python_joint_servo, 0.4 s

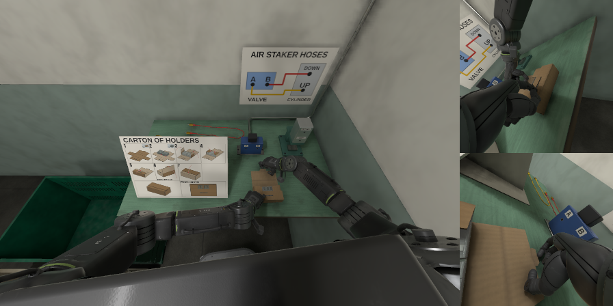R joints 16 34 -33 69 66 -37 -41, 505 -244 1, 3 2 -100, 77 63 4, 15, tips 14 21 90, 14 60 92, 5 37 62, -8 34 55, -18 33 50. L joints 31 8 -93 89 -5 -53 59, 329 -147 40, 7 -7 -99, -72 69 -10, 0, tips 28 -66 79, 25 -91 102, 4 -34 54, -8 -32 49, -18 -32 46. Torso joints 881. Base. Camera 124 -11 740, 57 -7 -82, -12 -99 0
right.servo_j([0.286, 0.585, -0.581, 1.209, 1.146, -0.646, -0.722])
right.gripper.move(0.015)
right.move_thumb(0.014, 0.021, 0.090)
right.move_index(0.014, 0.060, 0.092)
right.move_middle(0.005, 0.037, 0.062)
right.move_ring(-0.008, 0.034, 0.055)
right.move_little(-0.018, 0.033, 0.050)
left.servo_j([0.543, 0.142, -1.623, 1.559, -0.095, -0.932, 1.037])
left.gripper.move(0.000)
left.move_thumb(0.028, -0.066, 0.079)
left.move_index(0.025, -0.091, 0.102)
left.move_middle(0.004, -0.034, 0.054)
left.move_ring(-0.008, -0.032, 0.049)
left.move_little(-0.018, -0.032, 0.046)
torso.move(0.881)
base.move(0.000, 0.000, 0.000)

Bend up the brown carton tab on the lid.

right.servo_j([0.177, 0.597, -0.504, 1.240, 1.406, -0.525, -1.001])
right.gripper.move(0.014)
right.move_thumb(0.014, 0.020, 0.090)
right.move_index(0.014, 0.057, 0.092)
right.move_middle(0.005, 0.037, 0.063)
right.move_ring(-0.008, 0.034, 0.056)
right.move_little(-0.017, 0.033, 0.050)
left.servo_j([0.545, 0.136, -1.624, 1.547, -0.079, -0.940, 1.030])
left.move_thumb(0.028, -0.065, 0.079)
left.move_index(0.023, -0.086, 0.104)
